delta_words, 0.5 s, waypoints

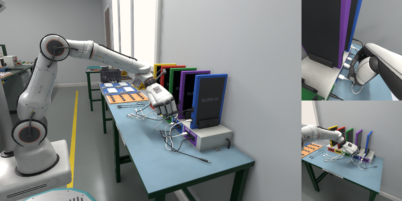R 118 350 828, 36 93 11, 37 -3 -93, 0, tips 24 56 155, 26 75 157, 9 64 89, -15 61 79, -31 59 73. Base. Camera 452, 1 30 95, 100 -2 0

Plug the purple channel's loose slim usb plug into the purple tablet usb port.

R right 4 up 2 away 3 tipaway 0t502512494i502489494m500500500r500500500l501500500 B500500500
